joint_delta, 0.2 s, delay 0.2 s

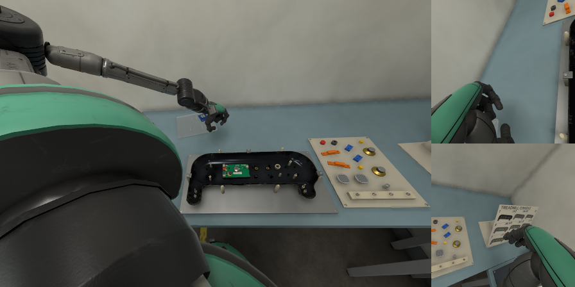R joints 100 46 -63 94 -111 94 -138, 563 -200 393, 0 0 -100, 100 0 0, 96, tips 15 -12 123, 21 106 124, 4 106 125, -13 107 122, -28 104 102. L joints 19 109 -43 121 66 -24 41, 407 418 91, -2 -1 -100, -100 2 2, 14, tips 17 -27 106, 18 -68 108, 6 -44 74, -10 -40 66, -21 -40 59. Torso joints 274. Base. Head 47 44. Camera 96 59 521, 42 52 -74, 72 -69 -7

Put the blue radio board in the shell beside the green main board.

L532460493451411402683501t500500500i501500500m500500499r500500500l499500500 B500500500
